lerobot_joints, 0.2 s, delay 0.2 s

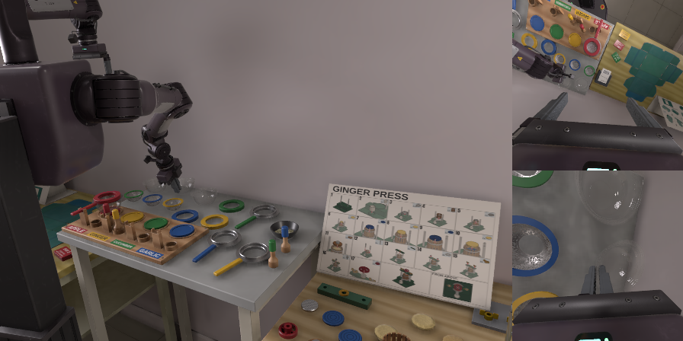R joints 81 1 -121 52 -49 -10 64, 643 -42 37, 38 -5 -92, 92 -12 38, 6. L joints 143 7 -145 63 -85 64 122, 567 186 496, 0 0 -100, 0 100 0, 110. Torso joints 918. Base. Camera -748 -776 636, 91 26 -33, 25 -97 -7
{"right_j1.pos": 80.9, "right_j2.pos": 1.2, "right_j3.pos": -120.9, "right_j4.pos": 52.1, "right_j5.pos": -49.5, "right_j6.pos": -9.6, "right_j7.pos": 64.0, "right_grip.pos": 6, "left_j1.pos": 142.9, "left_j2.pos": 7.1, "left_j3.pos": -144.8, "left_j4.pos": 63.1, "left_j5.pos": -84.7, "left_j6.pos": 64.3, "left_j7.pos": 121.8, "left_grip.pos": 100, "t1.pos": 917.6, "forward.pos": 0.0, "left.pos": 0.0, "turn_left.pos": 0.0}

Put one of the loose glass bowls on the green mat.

{"right_j1.pos": 88.8, "right_j2.pos": 10.4, "right_j3.pos": -119.5, "right_j4.pos": 76.6, "right_j5.pos": -54.9, "right_j6.pos": -16.7, "right_j7.pos": 74.8, "right_grip.pos": 0, "left_j1.pos": 143.4, "left_j2.pos": 7.2, "left_j3.pos": -145.1, "left_j4.pos": 63.8, "left_j5.pos": -83.8, "left_j6.pos": 64.6, "left_j7.pos": 122.6, "left_grip.pos": 100, "t1.pos": 917.7, "forward.pos": 0.1, "left.pos": 0.0, "turn_left.pos": 0.0}
